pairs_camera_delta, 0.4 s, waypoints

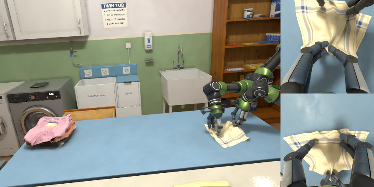R 427 204 1146, 6 94 33, -10 -32 94, 64, tips 0 -41 146, 12 40 147, -12 40 146. L 547 168 1146, -26 94 21, -20 -26 95, 0, tips 0 11 146, 12 -5 148, -12 -5 146. Base. Camera 1458, -6 -95 -31

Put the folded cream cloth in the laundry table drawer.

R: position x=+2 y=-6 z=+23 rotation rx=-0.5 ry=+8.7 rz=+3.3 grip=+8 thumb thumb_x=+0 thumb_y=-4 thumb_z=+0 index index_x=+0 index_y=+4 index_z=+0 middle middle_x=+0 middle_y=+4 middle_z=+0 | L: thumb thumb_x=+0 thumb_y=-14 thumb_z=-6 index index_x=+0 index_y=+13 index_z=-6 middle middle_x=+0 middle_y=+9 middle_z=-4 | base forward=+0 left=+0 turn_left=+0.0
